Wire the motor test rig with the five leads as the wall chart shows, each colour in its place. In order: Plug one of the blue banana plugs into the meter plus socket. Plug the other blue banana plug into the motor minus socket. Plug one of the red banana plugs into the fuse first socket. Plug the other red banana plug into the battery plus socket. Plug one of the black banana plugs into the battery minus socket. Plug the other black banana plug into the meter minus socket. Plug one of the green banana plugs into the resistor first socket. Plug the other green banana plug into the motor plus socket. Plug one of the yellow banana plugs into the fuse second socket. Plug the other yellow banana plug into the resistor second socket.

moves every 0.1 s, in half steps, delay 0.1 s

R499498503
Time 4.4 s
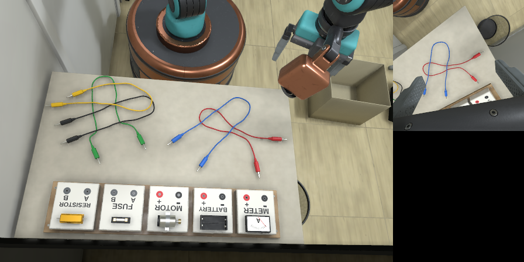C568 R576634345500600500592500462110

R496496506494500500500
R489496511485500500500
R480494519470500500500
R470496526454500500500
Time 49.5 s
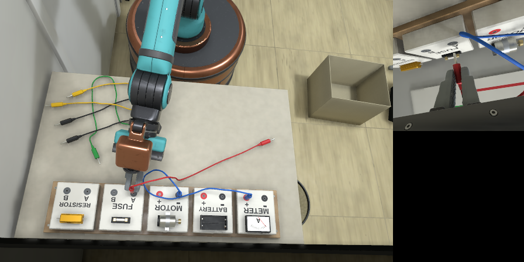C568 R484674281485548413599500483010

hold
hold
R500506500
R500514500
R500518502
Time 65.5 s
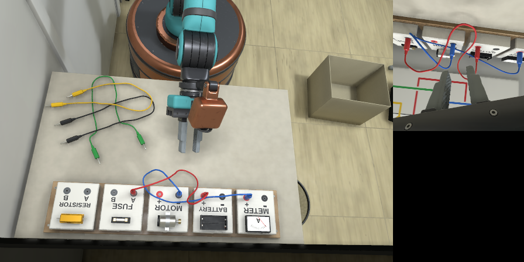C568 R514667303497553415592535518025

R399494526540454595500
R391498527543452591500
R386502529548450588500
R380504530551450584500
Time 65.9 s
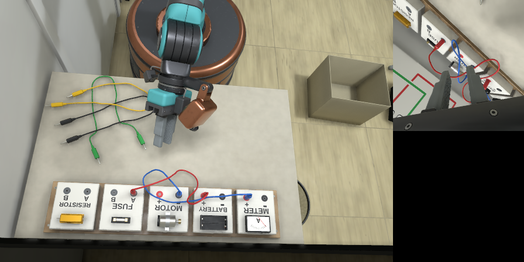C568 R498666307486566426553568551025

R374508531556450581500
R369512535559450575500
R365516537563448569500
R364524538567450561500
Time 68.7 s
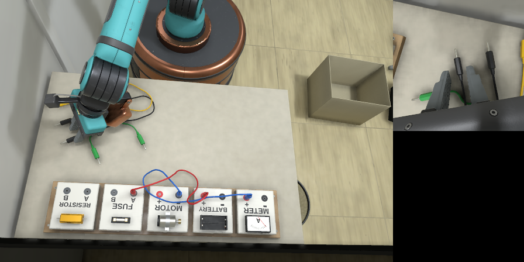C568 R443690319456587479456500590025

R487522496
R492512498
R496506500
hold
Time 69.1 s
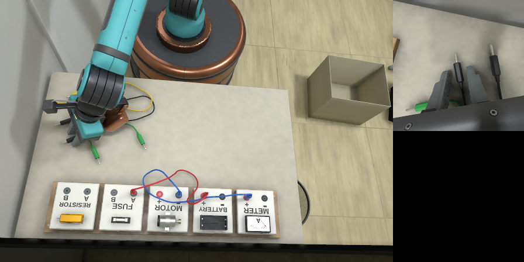C568 R441694318456587479457500590025

R499500502
R499498502498500499475
hold
hold
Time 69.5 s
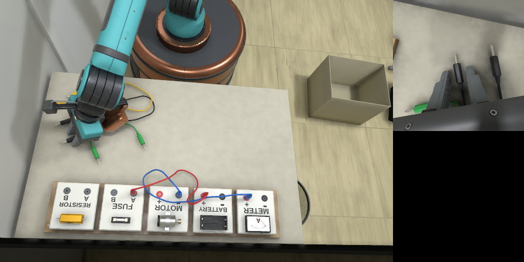C568 R441695318456587479457500590013

R502498501
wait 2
R504478506497500501500
R511458510495498502500
R529428518491496505500
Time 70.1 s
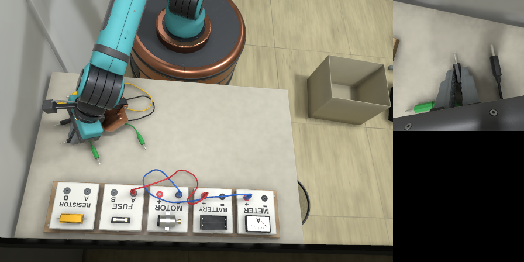C568 R441694318456587478457501590010

R553410524486494502500
R585400527475500496500
R613402526463508488500
R635412522451520477500
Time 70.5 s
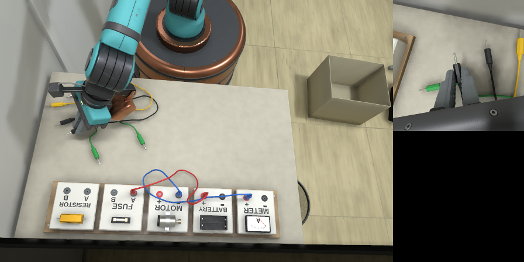C568 R448682321456585471455507589010

R645426518443530465500
R652440510438536452500
R653452505439538443500
R652464497441540435500
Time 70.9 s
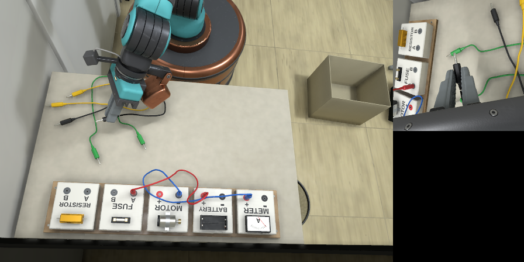C568 R471669324463580453472539588010

R650472490443542427500
R646482480448544421500
R642488473452544416500
R636496466458546412500
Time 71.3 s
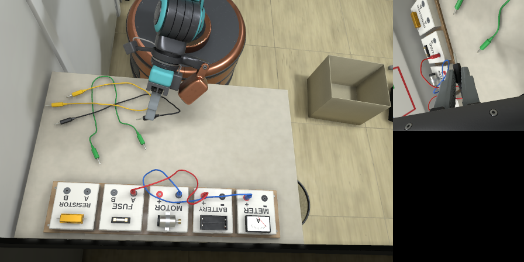C568 R495664323479572434513569572010

R630502459462546407500
R621510448467546405500
R611516440471546403500
R604522430475544402500
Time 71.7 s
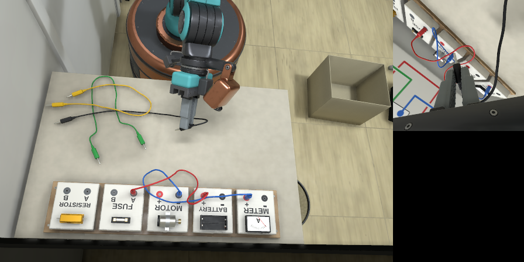C568 R516664316494563423563562546010

R595530419479544403500
R583536404484540410500
R572540390489536422500
R551538384495524448500
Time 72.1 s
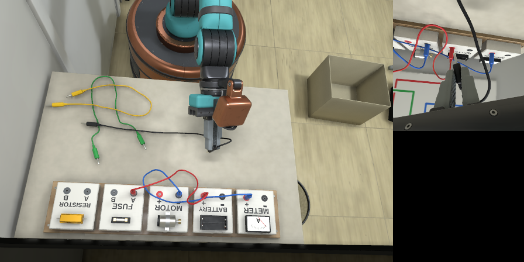C568 R532669303505553415595522520010

R535534390
R520522410
R511512433
R504504460
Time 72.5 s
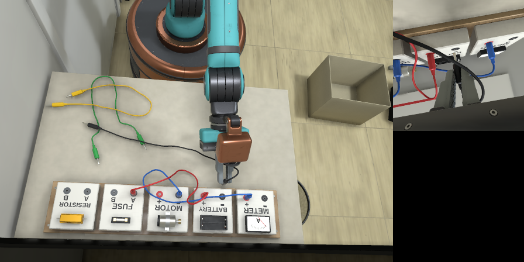C568 R539675285508550414600500509010

hold
hold
hold
hold
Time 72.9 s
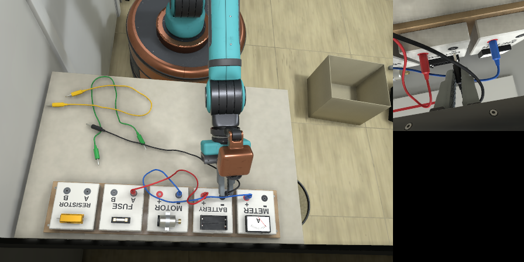C568 R539676280508550414600500509010

hold
hold
hold
hold
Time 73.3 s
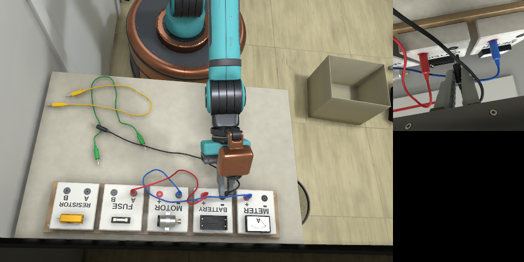C568 R539676279508550413600500509010

hold
hold
hold
R500498502
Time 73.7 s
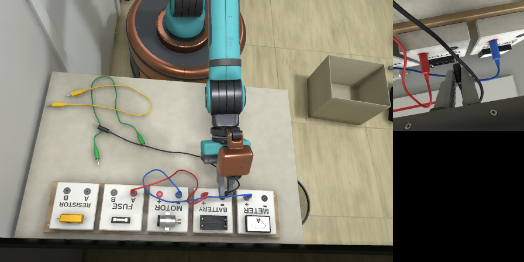C568 R539676279508550414600500509010

R500502502
R500508502
R500514504
R500518504
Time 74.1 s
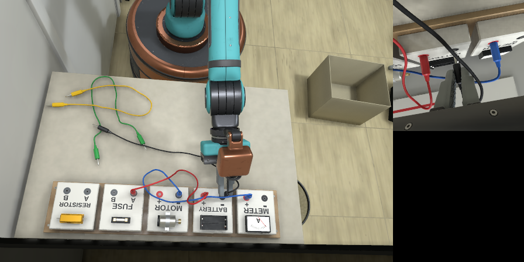C568 R539677279508550414600500509010

R500520502
R500520502
R500522500502500498500
R500524500
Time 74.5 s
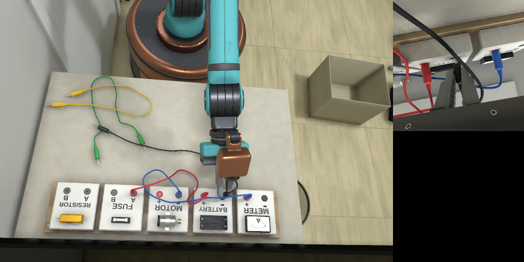C568 R539680280508549413600500509010

R500522500504500500500
R500520500
hold
hold
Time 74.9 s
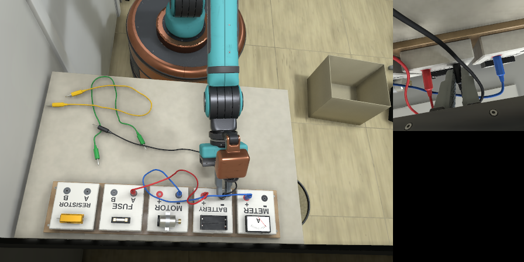C568 R539682280508550413600500509010

R500504502502500500500
R500496502500500500500
hold
R500494502
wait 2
R502494502498500500516
hold
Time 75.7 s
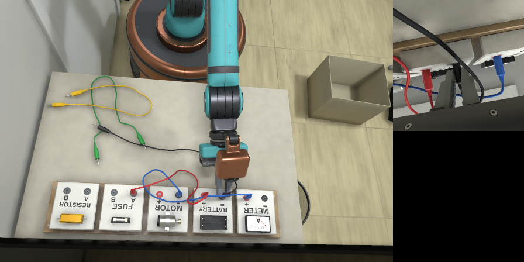C568 R539682280508550414600500509010

hold
R500498502500500500500
R499492512
R495484528
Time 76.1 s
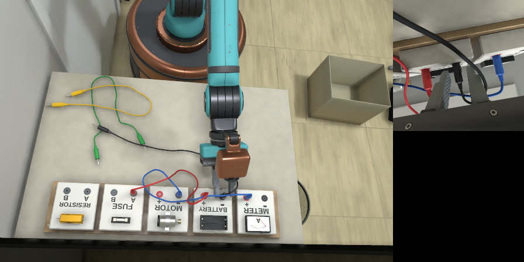C568 R539682280508549413600500509026

R493468552498500500500
R491450576494500499500
R481432597
R466416611492504499500
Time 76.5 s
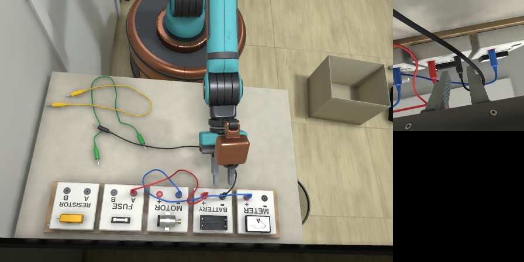C568 R538677288508548413600500509026

R455420602496506498500
R456438575500506498500
R458458547504506498500
R462472532508506501500
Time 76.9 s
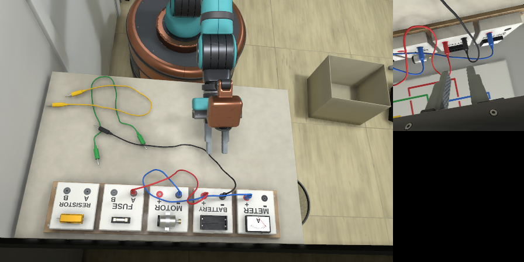C568 R532665303506546411600500506026

R460474528508506500500
R463474528508506500500
R463474528508506500500
R441468538512508498500
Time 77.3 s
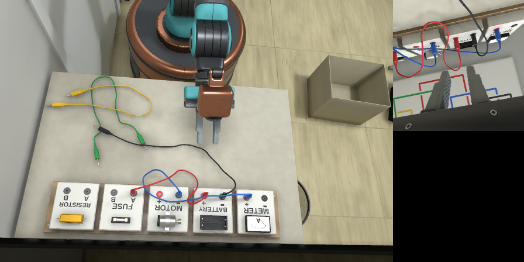C568 R526661307503550413600499503026

R408458558518512498500
R379450576522518498500
R364450586524522500500
R356458592524526499500
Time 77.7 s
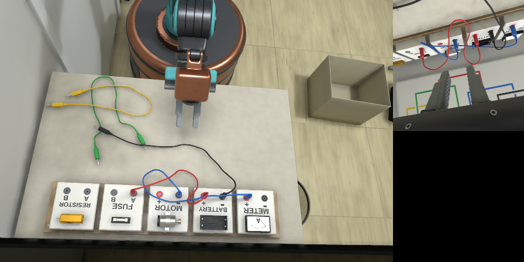C568 R511655316497558419600498496026

R355470594526528499500
R364484591526528498500
R380500582526526499500
R409516562522520498500
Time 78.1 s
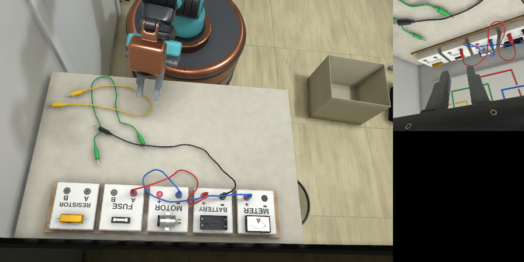C568 R488651331487569429598499481026

R441530543516514499500
R469528524510508500500
R485518512
hold
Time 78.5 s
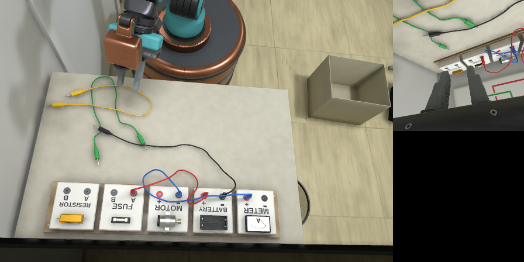C568 R479655338483575436597500474026

hold
hold
R500498500501498502500
R499502496508492506500
R498508492519482516500
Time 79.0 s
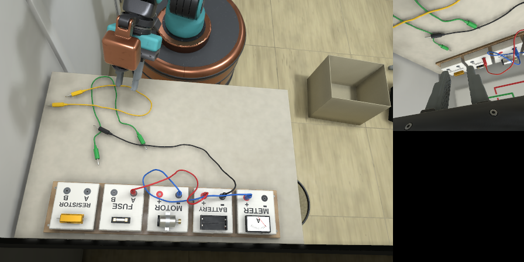C568 R478656338483576437597501474026

R496514486534466528500
R492520485548452538500
R491520483561438546500
R488522483571428550500
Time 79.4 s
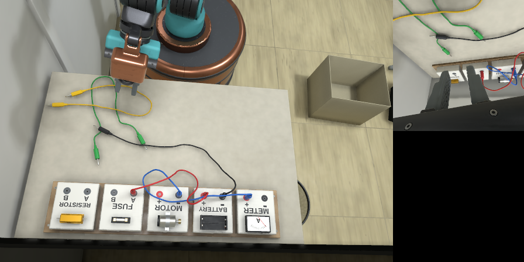C568 R477658335481584449598519495026

R488524484579422549500
R486524486582420545500
R487526488586422540500
R487526486590424535500
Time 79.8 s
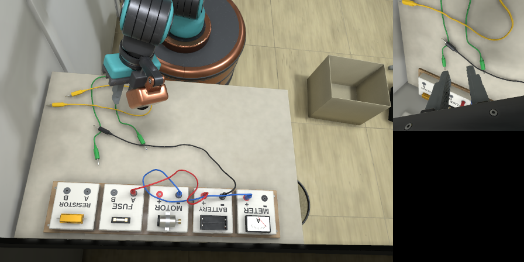C568 R475663332472594479580535549026

R488528486587434527500
R490528487579444520500
R491528489561460514500
R495524492543474508500
